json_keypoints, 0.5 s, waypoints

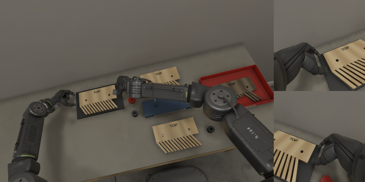R 612 200 54, 1 47 -88, 100 -1 0, 27, tips 13 12 105, 13 67 105, 5 37 62, -9 34 55, -18 33 50. L 610 429 54, 2 -47 -88, -100 -3 0, 27, tips 13 -12 104, 13 -66 106, 5 -37 62, -9 -34 55, -18 -33 50. Base. Camera 205 98 814, 44 2 -90, -19 -98 -11
{"right": {"points": [611.8, 143.5, 160.1, 589.0, 200.4, 54.3, 635.7, 199.8, 54.2], "thumb": [12.7, 12.5, 104.9], "index": [12.6, 66.6, 105.4], "middle": [5.5, 36.9, 62.3], "ring": [-8.5, 34.0, 55.1], "little": [-18.1, 32.7, 49.8]}, "left": {"points": [608.4, 486.3, 159.9, 586.7, 428.8, 54.1, 633.9, 430.2, 54.3], "thumb": [12.8, -11.7, 104.3], "index": [12.5, -66.1, 105.5], "middle": [5.4, -36.9, 62.0], "ring": [-8.5, -34.3, 55.0], "little": [-18.3, -32.8, 49.8]}, "base": [0.0, 0.0, 0.000]}

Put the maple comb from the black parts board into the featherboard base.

{"right": {"points": [611.7, 144.3, 148.5, 589.4, 201.0, 42.6, 636.0, 200.4, 42.7], "thumb": [12.6, 12.5, 104.9], "index": [12.6, 66.7, 105.4], "middle": [5.5, 36.9, 62.4], "ring": [-8.6, 33.5, 55.3], "little": [-17.4, 32.6, 49.3]}, "left": {"points": [609.0, 482.6, 148.4, 587.4, 425.7, 42.4, 634.1, 426.9, 42.6], "thumb": [12.7, -11.7, 104.2], "index": [13.2, -66.1, 105.5], "middle": [5.4, -36.9, 62.1], "ring": [-8.5, -34.3, 55.1], "little": [-17.8, -33.0, 49.4]}}
